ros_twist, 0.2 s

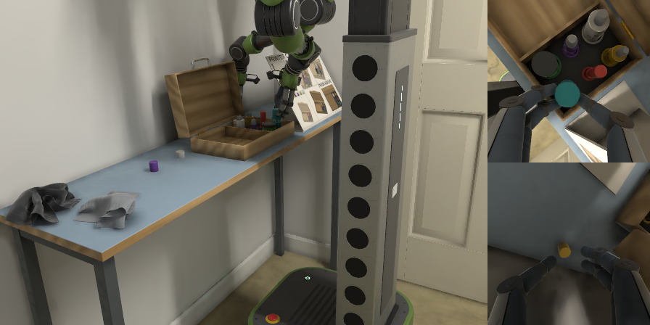R 526 -259 57, 0 24 -97, -56 81 20, 35, tips 0 -27 145, 12 26 146, -12 26 147. L 270 -152 87, 23 21 -95, 74 -67 3, 21, tips 0 18 145, 12 -24 146, -12 -17 145. Base. Camera -477 1200 443, 53 -78 -33, -84 -54 -4

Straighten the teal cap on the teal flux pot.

right_twist: {linear: {x: 0.000, y: 0.000, z: 0.000}, angular: {x: 0.00, y: 0.00, z: 0.00}}
right_gripper: {position: 0.035}
right_thumb: {thumb_x: 0.000, thumb_y: 0.000, thumb_z: 0.000}
right_index: {index_x: 0.000, index_y: 0.000, index_z: 0.000}
right_middle: {middle_x: 0.000, middle_y: 0.000, middle_z: 0.000}
left_twist: {linear: {x: -0.001, y: -0.002, z: -0.004}, angular: {x: -0.05, y: 0.00, z: 0.00}}
left_gripper: {position: 0.007}
left_thumb: {thumb_x: 0.000, thumb_y: 0.000, thumb_z: 0.000}
left_index: {index_x: 0.000, index_y: 0.000, index_z: 0.000}
left_middle: {middle_x: 0.000, middle_y: 0.000, middle_z: 0.000}
cmd_vel: {linear: {x: 0.000, y: 0.000}, angular: {z: 0.00}}
